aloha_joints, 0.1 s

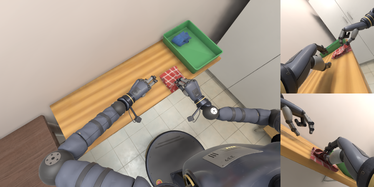R joints 12 38 -63 122 -63 -50 89, 469 -54 37, 78 23 -59, 56 17 81, 0, tips 16 40 123, 23 56 125, 7 54 125, -10 43 56, -22 42 51. L joints 73 58 -112 106 49 24 17, 494 96 47, 32 -63 -71, -32 64 -70, 41, tips 14 -36 125, 21 -90 125, 4 -93 125, -10 -40 66, -21 -39 59. Torso joints 639. Base. Camera 228 238 751, 33 -10 -94, -32 -95 -1
[1.281, 1.019, -1.952, 1.853, 0.861, 0.421, 0.293, 0.43, 0.014, -0.036, 0.125, 0.021, -0.090, 0.125, 0.004, -0.093, 0.125, -0.010, -0.040, 0.066, -0.021, -0.039, 0.059, 0.205, 0.658, -1.097, 2.122, -1.100, -0.879, 1.549, 0.00, 0.016, 0.040, 0.123, 0.023, 0.056, 0.125, 0.007, 0.054, 0.125, -0.010, 0.043, 0.056, -0.022, 0.042, 0.051, 0.639, 0.000, 0.000, 0.000]

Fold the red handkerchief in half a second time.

[1.281, 1.020, -1.952, 1.853, 0.861, 0.420, 0.292, 0.43, 0.014, -0.036, 0.125, 0.021, -0.090, 0.126, 0.004, -0.094, 0.125, -0.010, -0.040, 0.066, -0.021, -0.039, 0.059, 0.170, 0.657, -1.104, 2.102, -1.189, -0.876, 1.609, 0.00, 0.017, 0.057, 0.116, 0.021, 0.046, 0.121, 0.005, 0.046, 0.121, -0.010, 0.043, 0.056, -0.021, 0.041, 0.051, 0.639, 0.000, 0.000, 0.000]
